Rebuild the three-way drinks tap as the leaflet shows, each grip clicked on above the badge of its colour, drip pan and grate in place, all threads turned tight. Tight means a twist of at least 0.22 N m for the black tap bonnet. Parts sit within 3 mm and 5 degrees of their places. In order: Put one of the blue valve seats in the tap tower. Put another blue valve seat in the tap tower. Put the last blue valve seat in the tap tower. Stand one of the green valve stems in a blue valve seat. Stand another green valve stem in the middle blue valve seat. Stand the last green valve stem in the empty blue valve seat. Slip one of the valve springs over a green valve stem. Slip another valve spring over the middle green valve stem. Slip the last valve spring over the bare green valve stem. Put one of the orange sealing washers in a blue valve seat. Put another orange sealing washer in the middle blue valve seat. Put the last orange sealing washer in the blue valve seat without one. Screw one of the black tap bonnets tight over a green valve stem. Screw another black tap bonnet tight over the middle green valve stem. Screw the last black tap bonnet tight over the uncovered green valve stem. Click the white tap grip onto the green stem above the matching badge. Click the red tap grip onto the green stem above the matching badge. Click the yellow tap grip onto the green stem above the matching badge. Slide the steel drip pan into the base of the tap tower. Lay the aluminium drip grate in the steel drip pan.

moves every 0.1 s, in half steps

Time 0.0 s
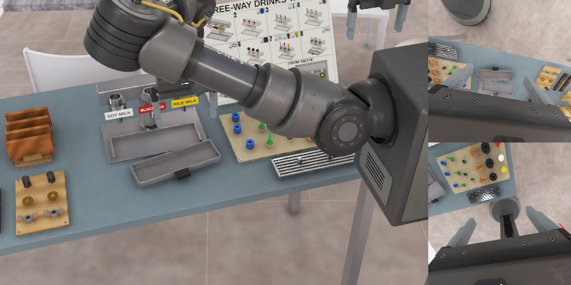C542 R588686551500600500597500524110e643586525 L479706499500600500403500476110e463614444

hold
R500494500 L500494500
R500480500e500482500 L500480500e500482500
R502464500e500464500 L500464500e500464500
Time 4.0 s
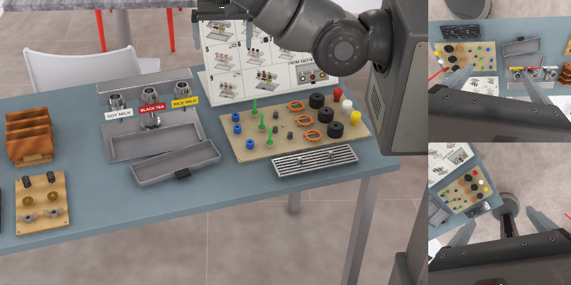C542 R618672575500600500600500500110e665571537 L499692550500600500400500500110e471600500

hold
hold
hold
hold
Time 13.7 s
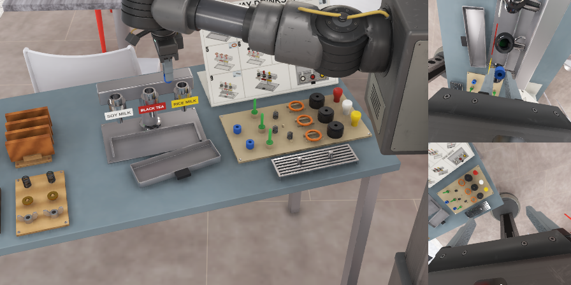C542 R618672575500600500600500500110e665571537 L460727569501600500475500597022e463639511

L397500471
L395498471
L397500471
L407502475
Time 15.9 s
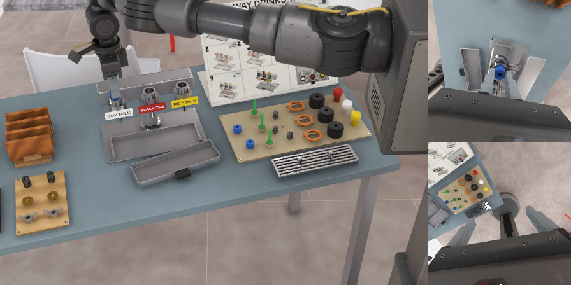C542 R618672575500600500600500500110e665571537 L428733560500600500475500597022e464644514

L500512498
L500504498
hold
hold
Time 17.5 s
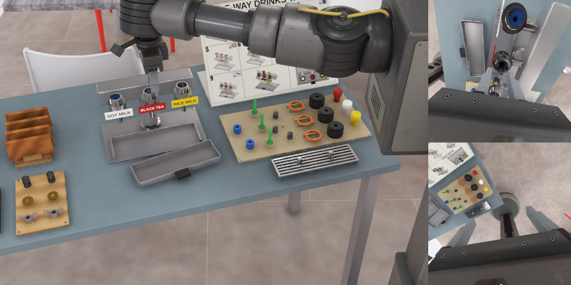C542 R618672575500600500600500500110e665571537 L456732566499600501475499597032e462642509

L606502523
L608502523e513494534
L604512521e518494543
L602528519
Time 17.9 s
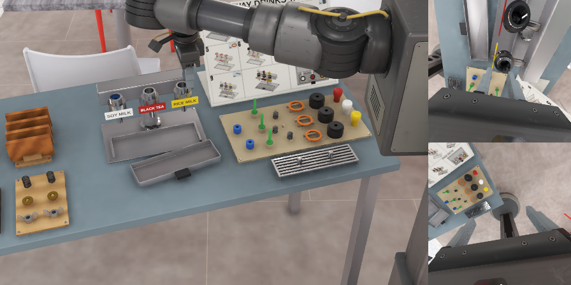C542 R618672575500600500600500500110e665571537 L478734571499600501475499597032e465641517

L593548513500500498503
L580570507
L568582502500500498506
L564586501
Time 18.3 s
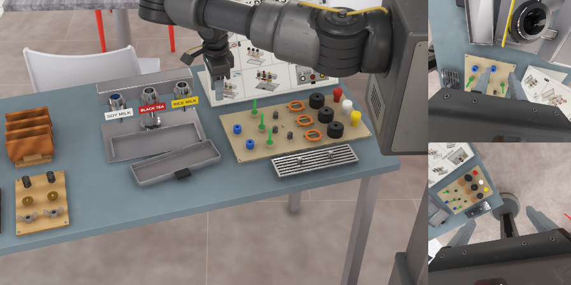C542 R618672575500600500600500500110e665571537 L496747573500600500474500597038e470647527

L563586501500500500500e535542549
L556584502e538542548
L542574502
L522558499
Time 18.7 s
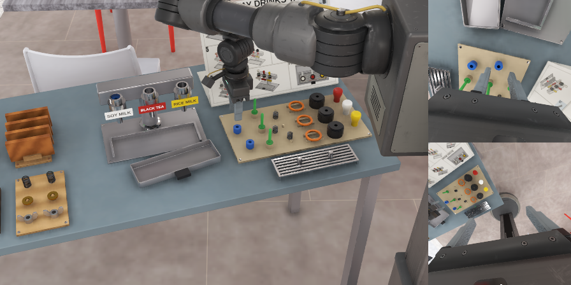C542 R618672575500600500600500500110e665572536 L508766573500600500474500597038e478657537

L506536499
hold
hold
L500498500
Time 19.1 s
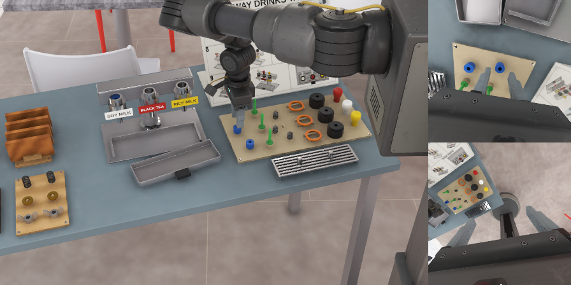C542 R618672575500600500600500500110e665572536 L509770573500600500474500597038e479660538

hold
L500508500
L500522500
L500530500
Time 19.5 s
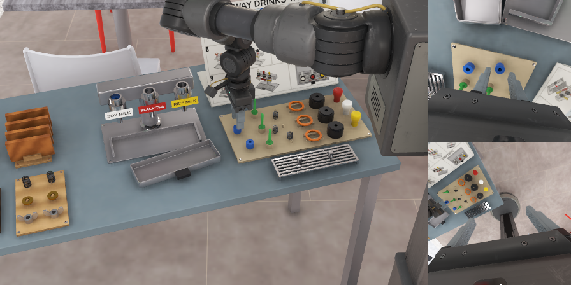C542 R618672575500600500600500500110e665572536 L509772573500600500475500597038e480661538

L498530502
L500522500
hold
hold
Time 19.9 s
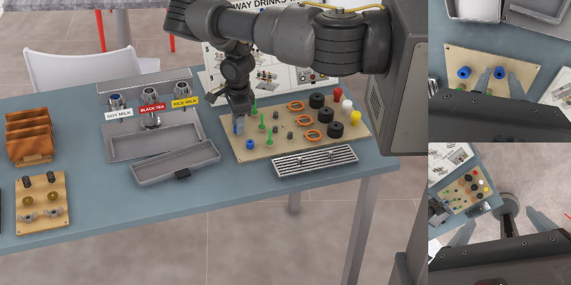C542 R618672575500600500600500500110e665572536 L509777574500600500475500597038e481664539

L500498500500500500479
hold
L500500500
hold
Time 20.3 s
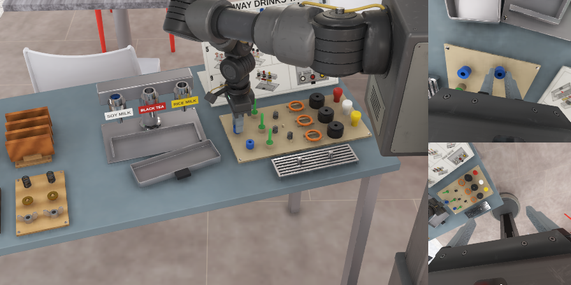C542 R618672575500600500600500500110e665572536 L509777574500600500475500597022e481664539

hold
hold
L500500500500500500493
L500500500500500500504
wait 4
L498476500
L494448499
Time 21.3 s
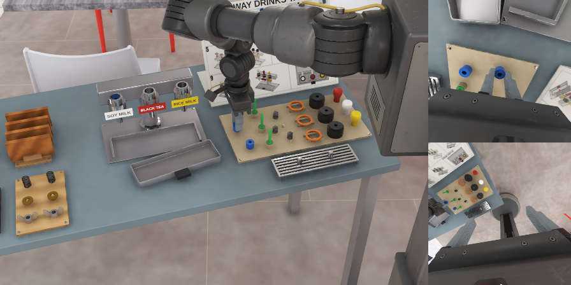C542 R618672575500600500600500500110e665572536 L508773574500600500474500597022e480663539

L482426499
L466414499e469442473
L453408501
L447406501
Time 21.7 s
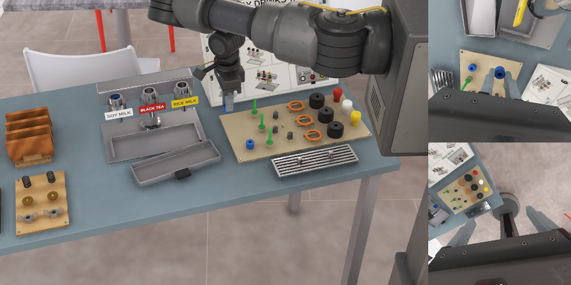C542 R618672575500600500600500500110e665572536 L500755574500600501475499597022e474652532

L445406500
L445406500
L443408500
L437414499
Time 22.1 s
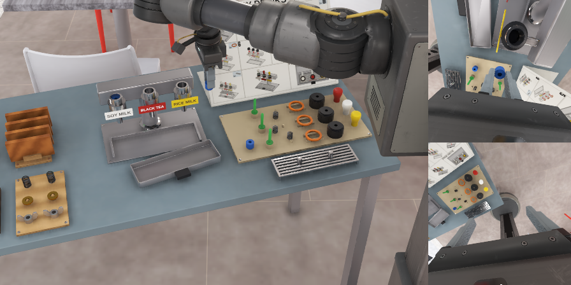C542 R618672575500600500600500500110e665572536 L488735574500600501475499597022e468643523

L424436493e481472461
L409460485e482482459
L398480479
L394494475
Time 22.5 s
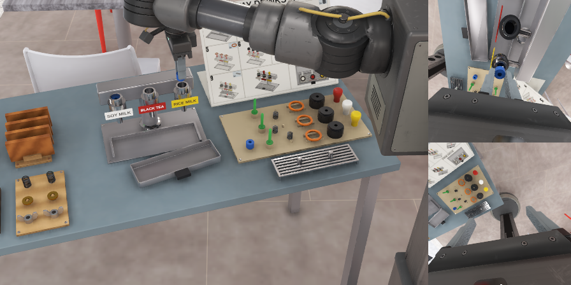C542 R618672575500600500600500500110e665571537 L468727570501600500475500597022e464639514

L396500475
L406504479
L434512485
L463520491
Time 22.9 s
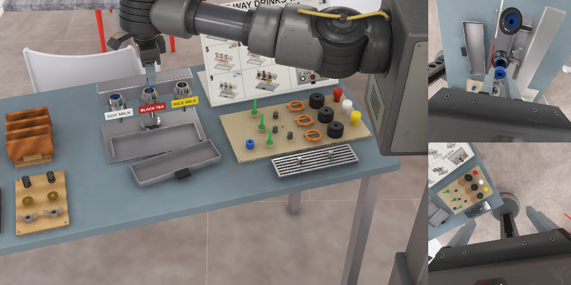C542 R618672575500600500600500500110e665571537 L451729566501600500475500597022e462641509

L484516498
hold
L500500500
hold
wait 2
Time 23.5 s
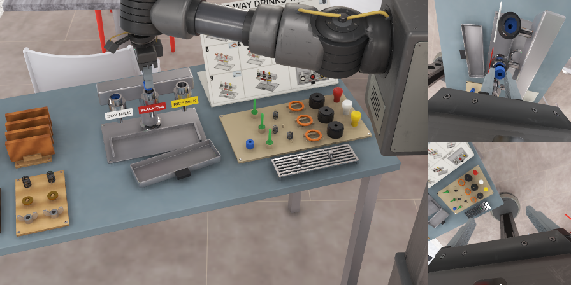C542 R618672575500600500600500500110e665571537 L449730566500600500475500597022e462641510

L502504500
L502510500
L502514498
L500516500
